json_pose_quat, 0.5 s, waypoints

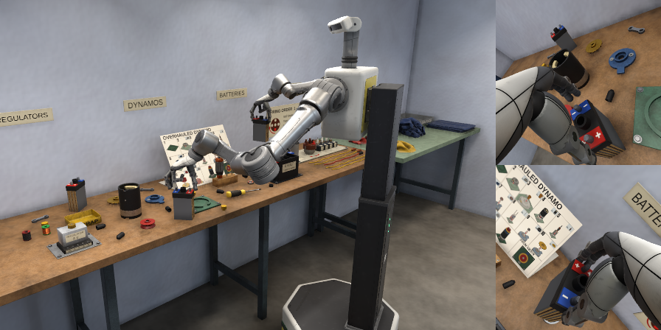R 588 -273 1113, 1 0 -100, 100 0 1, 78, tips 11 2 134, 26 96 135, 7 96 135, -11 47 60. L 609 428 945, 0 0 -100, -94 -35 0, 94, tips 10 5 134, 26 -106 135, 7 -106 135, -11 -43 71. Base. Camera -360 1690 1538, 44 -84 -30, -89 -47 1
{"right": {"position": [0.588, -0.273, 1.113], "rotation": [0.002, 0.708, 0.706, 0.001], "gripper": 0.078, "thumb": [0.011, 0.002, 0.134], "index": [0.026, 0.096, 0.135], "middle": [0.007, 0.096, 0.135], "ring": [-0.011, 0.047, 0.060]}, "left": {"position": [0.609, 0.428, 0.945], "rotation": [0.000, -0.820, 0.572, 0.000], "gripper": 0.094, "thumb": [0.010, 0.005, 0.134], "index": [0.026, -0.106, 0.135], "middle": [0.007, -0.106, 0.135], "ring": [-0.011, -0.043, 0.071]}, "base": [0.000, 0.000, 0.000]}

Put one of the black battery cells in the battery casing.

{"right": {"position": [0.588, -0.273, 1.117], "rotation": [0.003, 0.709, 0.706, 0.001], "gripper": 0.063, "thumb": [0.013, 0.043, 0.130], "index": [0.025, 0.076, 0.134], "middle": [0.006, 0.076, 0.132]}, "left": {"position": [0.608, 0.428, 0.922], "rotation": [0.000, -0.821, 0.571, 0.000], "gripper": 0.080, "thumb": [0.011, -0.003, 0.134], "index": [0.026, -0.096, 0.136], "middle": [0.007, -0.096, 0.135]}}
